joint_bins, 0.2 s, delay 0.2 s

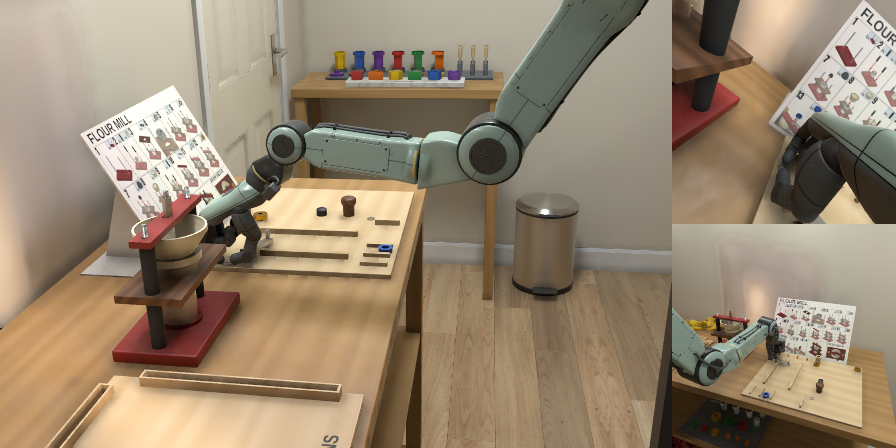R joints -33 25 70 5 -57 -8, 625 393 7, 1 1 -100, 77 64 2, 1, tips 23 40 128, 24 69 130, 8 53 79, -14 49 71. Torso joints 741. Base. Camera -524 1048 582, 73 -58 -36, -63 -77 -3

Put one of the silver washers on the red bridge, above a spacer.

128 128 137 127 119 129 1 128 126 130 127 130 130 128 128 128 128 129 127 128 128 128 128
